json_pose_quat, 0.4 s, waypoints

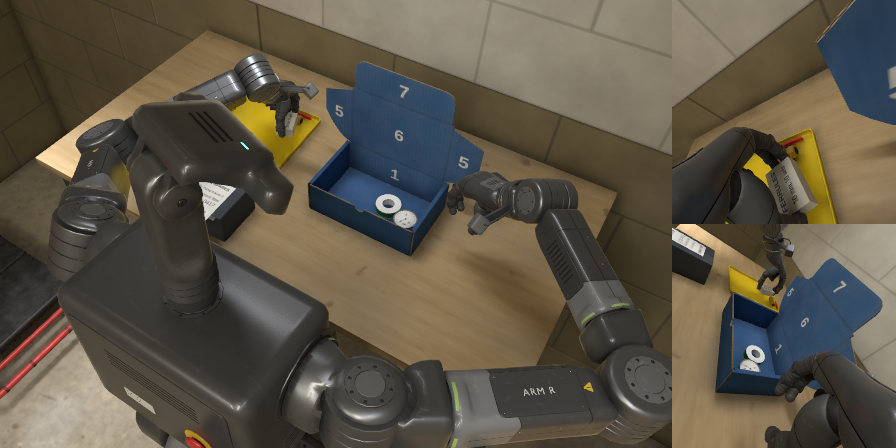R 507 -152 997, 8 15 -98, 48 86 17, 35, tips 14 22 124, 23 72 125, 6 72 125, -10 40 66, -22 39 60. L 607 324 929, 0 0 -100, -95 -32 0, 53, tips 15 -12 124, 24 -81 126, 6 -80 125, -9 -40 58, -21 -40 52. Base. Camera -247 -356 1870, 54 35 -77, 54 -84 0
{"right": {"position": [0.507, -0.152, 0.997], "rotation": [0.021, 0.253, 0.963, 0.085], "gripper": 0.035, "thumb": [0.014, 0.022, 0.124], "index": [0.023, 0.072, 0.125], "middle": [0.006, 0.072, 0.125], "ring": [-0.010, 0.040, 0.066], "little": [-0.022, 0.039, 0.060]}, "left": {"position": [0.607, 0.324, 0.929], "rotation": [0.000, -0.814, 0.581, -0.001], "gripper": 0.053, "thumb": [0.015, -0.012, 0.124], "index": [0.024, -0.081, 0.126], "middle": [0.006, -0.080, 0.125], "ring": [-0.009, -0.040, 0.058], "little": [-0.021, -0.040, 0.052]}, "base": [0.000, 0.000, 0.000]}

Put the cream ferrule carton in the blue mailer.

{"right": {"thumb": [0.015, 0.022, 0.124], "index": [0.024, 0.072, 0.125], "middle": [0.006, 0.073, 0.125], "little": [-0.021, 0.039, 0.060]}, "left": {"position": [0.562, 0.288, 0.955], "rotation": [0.001, -0.641, 0.768, 0.000], "gripper": 0.038, "thumb": [0.015, -0.026, 0.122], "index": [0.023, -0.074, 0.125], "middle": [0.006, -0.072, 0.124], "ring": [-0.010, -0.042, 0.056], "little": [-0.021, -0.041, 0.051]}}
